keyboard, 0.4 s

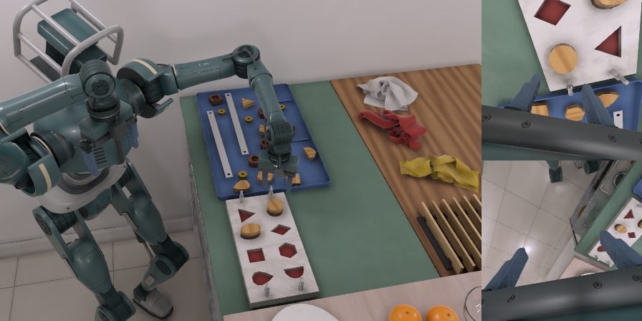R -283 797 873, 0 100 0, 61 0 79, 110. L 115 1132 1106, 0 100 -1, -96 0 27, 61. Base. Camera 1239, 0 68 73, 100 0 0

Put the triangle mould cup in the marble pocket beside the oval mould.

L> d15 r6 w97 e3
